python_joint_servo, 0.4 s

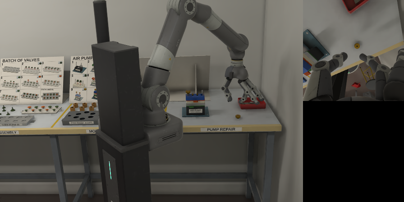R joints -9 23 -8 104 -13 63 54, 581 25 905, -2 0 -100, 32 -95 -1, 35, tips 0 -30 175, 30 125 157, 0 28 178, -30 125 157. Torso joints 662. Base. Camera -698 -1167 1521, 51 79 -33, 83 -56 -5
arm.servo_j([-0.159, 0.407, -0.137, 1.814, -0.229, 1.105, 0.942])
arm.gripper.move(0.035)
arm.move_thumb(0.000, -0.030, 0.175)
arm.move_index(0.030, 0.125, 0.157)
arm.move_middle(0.000, 0.028, 0.178)
arm.move_ring(-0.030, 0.125, 0.157)
torso.move(0.662)
base.move(0.000, 0.000, 0.000)

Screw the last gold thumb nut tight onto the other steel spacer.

arm.servo_j([-0.118, 0.496, -0.117, 1.832, -0.178, 0.960, 0.871])
arm.move_index(0.030, 0.124, 0.157)
